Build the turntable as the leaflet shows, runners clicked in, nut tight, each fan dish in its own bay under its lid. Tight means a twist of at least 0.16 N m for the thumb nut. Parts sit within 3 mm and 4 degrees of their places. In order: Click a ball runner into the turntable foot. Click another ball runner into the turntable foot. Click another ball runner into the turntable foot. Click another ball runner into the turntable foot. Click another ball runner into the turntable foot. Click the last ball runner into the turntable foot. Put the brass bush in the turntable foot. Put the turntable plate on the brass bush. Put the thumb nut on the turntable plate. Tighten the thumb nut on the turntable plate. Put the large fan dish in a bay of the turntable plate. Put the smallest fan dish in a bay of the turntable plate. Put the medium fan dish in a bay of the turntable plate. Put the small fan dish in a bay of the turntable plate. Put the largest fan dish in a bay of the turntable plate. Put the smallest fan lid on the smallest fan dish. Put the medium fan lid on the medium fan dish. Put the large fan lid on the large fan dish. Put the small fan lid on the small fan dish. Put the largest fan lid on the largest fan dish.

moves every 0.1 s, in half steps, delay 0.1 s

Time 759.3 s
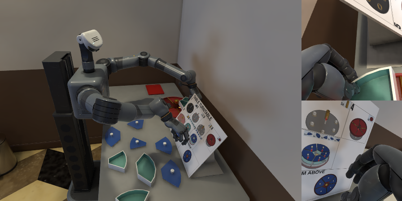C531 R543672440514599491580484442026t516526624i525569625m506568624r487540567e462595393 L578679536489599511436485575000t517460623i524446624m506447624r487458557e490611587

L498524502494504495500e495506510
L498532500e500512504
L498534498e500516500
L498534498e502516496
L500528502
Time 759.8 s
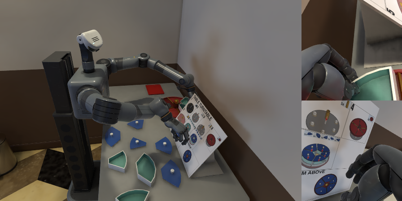C531 R543672440514599491580484442026t516526624i525569625m506568624r487540567e462595393 L578687536493599507437490577000t517460623i524446624m506447624r487458557e489614589

L500518502
hold
hold
Lt504473487i499515493m500514492r500499499
L498500500t501490497i500505498m500505498r500499500
L498500500500502500500t500501500i500499500m500499500r500501500
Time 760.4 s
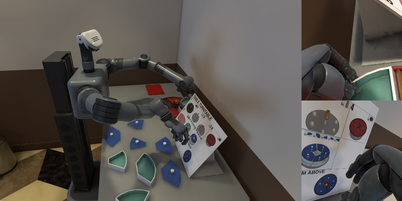C531 R542672440514599491580484442026t516526624i525569625m506568624r487540567e462595393 L578690536493599507437490577000t517461623i524446624m506447624r486457557e490616589

Lt500501500i500499500m500499500r500501501
L500498500t500501500i500498500m500498500
L500494500t500502500i500498500m500498500
L500472500t500505500i501495500m500494500r500500501
L496446504500498500500t500511500i501490500m500489500r500501505
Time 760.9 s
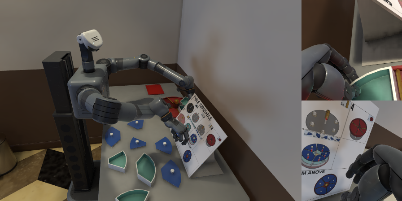C531 R543672440514599491580484442026t516526624i525569625m506568624r487540567e462595393 L578689536493599507438490578005t517464624i524442625m506444625r487458558e489616589

L486424521500492500500t500510500i501490500m500489500r500502506
L474420544500484498500r500501506e465442555
L460438572498478498500r500500504e446440573
R498498504 L448466591498472498500r500500503
L442486597498468498500
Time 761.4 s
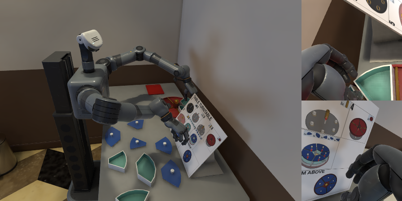C531 R542672440514599491580484442026t516526624i525569625m506568624r487540567e462595393 L572672548494600506428491569026t517474624i525432625m506432625r487460565e482605600

L442498597498468500500
R500500498 L444500597498468500500
L444500595500468498500e416482555
L442500595500468498500e414486549
L442500595498468498500e413494544
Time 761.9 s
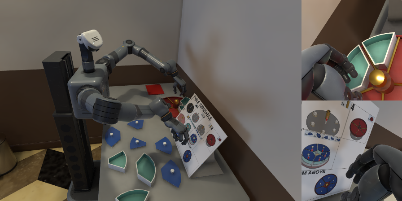C531 R542672440513599491580484442026t516526624i525569625m506568624r487540567e462595393 L556671574495600502410495544027t517475624i525432625m506432625r487460566e460598619

L442502597500468498500e413498538
L442500599500468498500
L442500597500468498500
L444502595500468498500
L444500597500468498500
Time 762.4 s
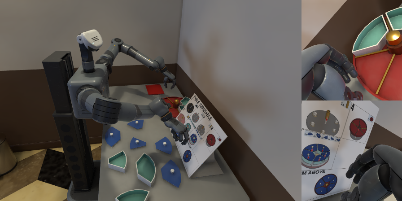C531 R542672440514599491580484442026t516526624i525569625m506568624r487540567e462595393 L541671600498600499401498515027t517475624i525432625m506432625r487460566e436598629

L444500597502470498500
L446500593502470498500
L449502587502472498500
L461510564500480498500
L475518540500486500500
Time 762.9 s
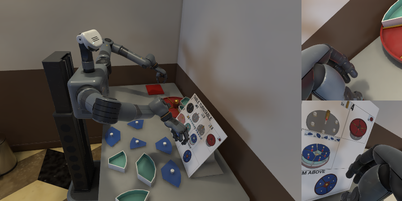C531 R542672440514599491580484442026t516526624i525569625m506568624r487540567e462595393 L527671625500600499401500488027t517475624i525432625m506432625r487460566e416598630

L490514519
hold
hold
hold
B498500496
B493500484
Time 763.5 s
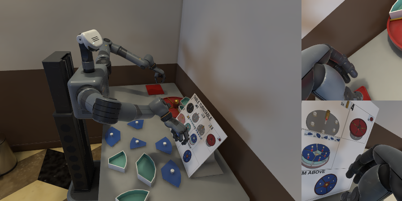C531 R542672440514599491580484442026t516526624i525569625m506568624r487540567e462595393 L525674629500600499401500484027t517475624i525432625m506432625r487460566e414598630

B486500466
R496498494 L498496496 B480501448
L497494494 B475501437
B472502432
L500500500 B473502435
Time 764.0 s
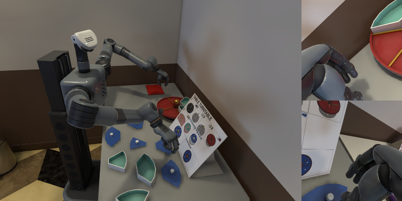C531 R524672421512599489571484432026t516526624i525569625m506568624r487540567e438595386 L532674611500600499400500498027t517475624i525432625m506432625r487460566e422598628

B475501441
B480501455
L500502502 B486500469
L500502502 B494500485
R504502504 L500502504
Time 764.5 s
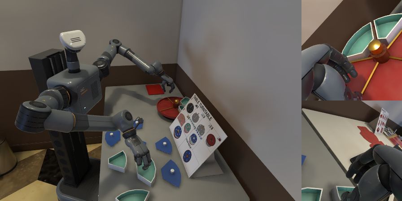C531 R493671400510599487556484419026t516526624i525569625m506568624r487540567e402595382 L538673584500600499402500517027t517475624i525432625m506432625r487460566e434598622

R506502503
L502502502
hold
hold
hold
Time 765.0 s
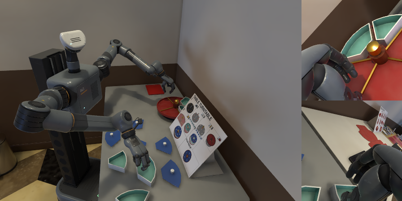C531 R493672400510599487556484419026t516526624i525569625m506568624r487540567e402595382 L539674584500600499402500518027t517475624i525432625m506432625r487460566e434598622

hold
R493518491498508498500
R482536481494518497500
R474554472490526495500
R471566466488532495500
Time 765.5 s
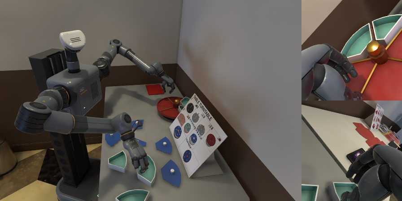C531 R491675398510598484551481416026t516526624i525569625m506568624r487540567e403596382 L538674584500600499402500518027t517475624i525432625m506432625r487460566e434598622

R471570462488534495500
R471566464488532495500e541528507
R476554472490526497500
R484536481494520499500
R491520491
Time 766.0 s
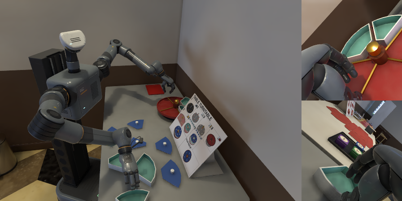C531 R484692389508595471524470408026t516526624i525569625m506568624r487540567e412604383 L539674584500600499402500518027t517475624i525432625m506432625r487460566e434598622

R498506496498504500500
hold
hold
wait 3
R500500502
hold
